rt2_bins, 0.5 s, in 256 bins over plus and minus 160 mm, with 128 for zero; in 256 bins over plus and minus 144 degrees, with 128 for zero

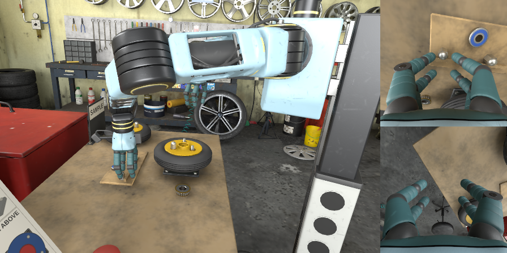R 445 -166 171, 0 0 -100, 3 100 0, 58, tips 18 -37 131, 19 37 131, -19 37 131, -19 -37 131. L 453 270 37, -4 -3 -100, 53 -85 0, 27, tips 19 21 131, 19 -22 131, -19 -21 131, -19 21 131. Base. Camera -8 779 426, 42 -84 -34, -89 -46 5

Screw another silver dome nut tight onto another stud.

0 128 128 128 128 128 128 122 128 128 128 128 128 128 128 128 128 128 128 128 128 128 123 128 128 128 199 128 126 128 128 130 128 128 130 128 128 127 128 128 128 128
